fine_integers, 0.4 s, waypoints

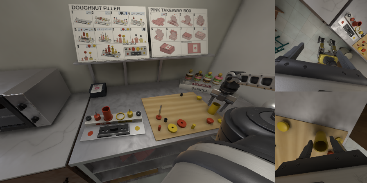R 138 -699 65, 0 0 -100, -100 1 0, 57. L 330 200 468, 0 0 -100, 0 -100 0, 110. Base. Head -38 36. Camera 109 -53 488, 64 -49 -59, -61 -79 0
13783,-69934,6512,-22075,22344,-16,5659,33011,19960,46833,31411,5,-5,11000,0,0,0,-6548,6288

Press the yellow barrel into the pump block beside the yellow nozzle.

13850,-69864,5715,-22124,22361,56,5659,32963,19894,46826,31412,6,-5,11000,-1,0,3,-6537,6275
